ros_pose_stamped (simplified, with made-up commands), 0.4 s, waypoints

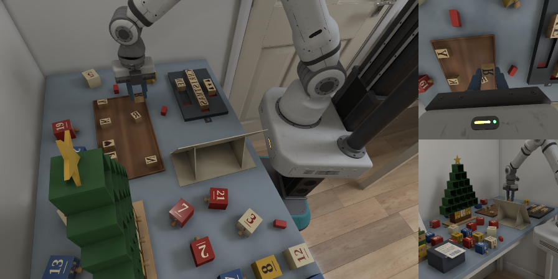R 609 -3 71, 0 0 -100, -95 -31 0, 29. Base. Camera 463 564 601, -11 -60 -79, -99 4 11
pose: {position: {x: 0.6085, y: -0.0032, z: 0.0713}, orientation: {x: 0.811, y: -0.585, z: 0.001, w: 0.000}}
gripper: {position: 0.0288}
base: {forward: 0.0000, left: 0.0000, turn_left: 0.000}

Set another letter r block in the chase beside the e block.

pose: {position: {x: 0.5273, y: -0.0548, z: 0.0827}, orientation: {x: 0.806, y: -0.592, z: -0.001, w: 0.001}}
gripper: {position: 0.0000}
